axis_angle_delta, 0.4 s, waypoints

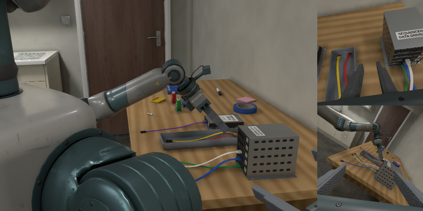R 411 -306 201, 57 80 -20, 80 -49 35, 128. L 782 17 104, 46 -46 -76, -72 -70 -1, 34. Camera -130 -436 496, 74 60 -30, 62 -78 -2

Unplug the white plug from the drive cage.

right position: 0.0 0.0 0.0; rotation: -0.87 -0.37 -0.34 0.1
left position: -8.2 -5.8 -0.2; rotation: 0.32 0.70 -0.63 1.8
